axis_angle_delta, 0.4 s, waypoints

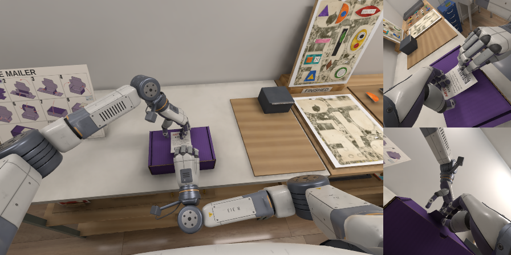R 453 -5 950, 88 -5 -47, 47 8 88, 0, tips 16 40 124, 21 54 125, 4 52 126, -13 50 121, -27 50 109. L 528 17 944, -10 17 -98, -2 99 17, 39, tips 15 -19 125, 21 -74 125, 4 -72 124, -12 -75 121, -27 -77 109. Base. Head -6 52. Camera 124 -7 1502, 61 -6 -79, -10 -100 0

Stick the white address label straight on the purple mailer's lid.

right position: 0.0 0.0 0.0; gripper: 4.9; thumb: -0.1 -3.6 -0.2; index: 0.0 2.8 0.0; middle: 0.0 2.9 0.0; ring: 0.0 3.2 0.0; little: -0.1 2.9 0.2
left position: 0.0 0.1 -0.3; rotation: 0.81 0.58 0.12 0.5; gripper: 4.2; thumb: 0.0 0.1 -0.1; middle: 0.0 -0.7 0.3; ring: 0.0 0.1 0.0; little: -0.1 0.1 0.0
base: 0.0 -0.1 0.0
